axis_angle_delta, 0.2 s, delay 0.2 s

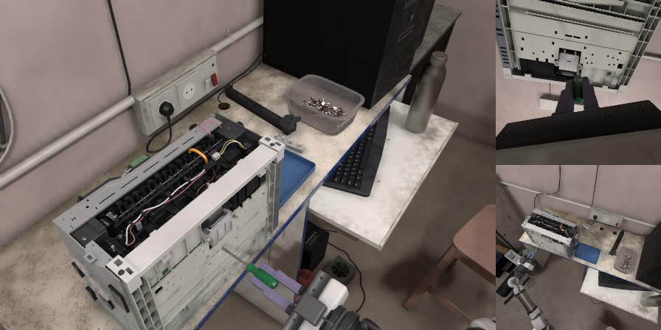R 735 209 940, 100 -5 -1, 4 92 -39, 15. Camera 543 493 1521, 44 -57 -70, -80 -60 -1

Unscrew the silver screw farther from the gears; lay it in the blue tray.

position: -0.4 0.3 0.3; rotation: 0.89 -0.44 0.09 10.2; gripper: 0.0
